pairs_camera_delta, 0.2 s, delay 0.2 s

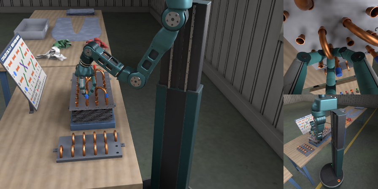R -288 -6 1522, 3 96 27, 76 15 -63, 7, tips 0 -10 152, 11 6 152, -11 6 152. Base. Camera 869, 3 -89 -46

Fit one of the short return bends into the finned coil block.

position x=+0 y=+4 z=+2 rotation rx=+0.0 ry=-0.1 rz=+0.2 grip=-7 thumb thumb_x=+0 thumb_y=+1 thumb_z=-1 index index_x=-1 index_y=-1 index_z=-1 middle middle_x=+1 middle_y=-1 middle_z=-1 | base forward=+0 left=+0 turn_left=+0.0
